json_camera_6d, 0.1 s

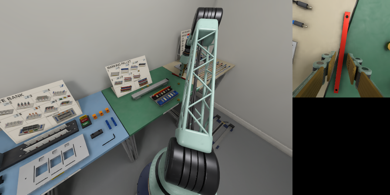R 416 -272 1208, 0 70 72, -68 53 -51, 32. Camera 717, 0 -70 -71
{"arm": {"position": [0.416, -0.272, 1.208], "rotation": [0.734, 0.487, -0.473, -0.679, 0.526, -0.512], "gripper": 0.032}}

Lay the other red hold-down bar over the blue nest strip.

{"arm": {"position": [0.416, -0.261, 1.219], "rotation": [0.736, 0.486, -0.472, -0.677, 0.529, -0.511], "gripper": 0.032}}
